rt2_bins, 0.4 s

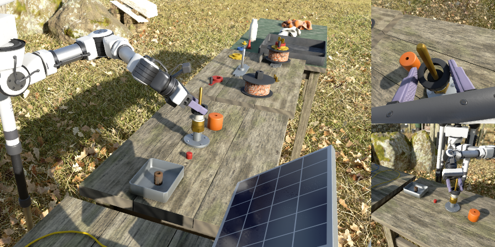R 849 54 131, 76 31 -58, 37 -93 -1, 54. Camera 865 -1024 612, -5 89 -45, 99 8 6

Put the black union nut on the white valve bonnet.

0 128 127 123 128 128 128 153
